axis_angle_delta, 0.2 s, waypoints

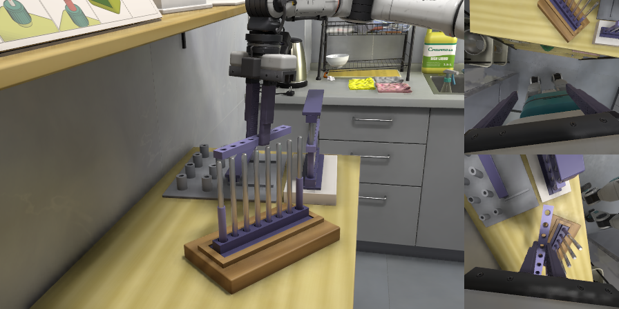R 528 -237 194, 9 10 -99, -73 68 0, 21. L 210 34 327, 0 0 -100, 0 -100 0, 128. Camera 600 650 493, -2 -94 -35, -100 4 -4

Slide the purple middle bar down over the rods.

right position: -0.2 4.6 2.0; rotation: -0.07 0.05 -1.00 5.8; gripper: 0.0
left position: 0.0 0.0 0.0
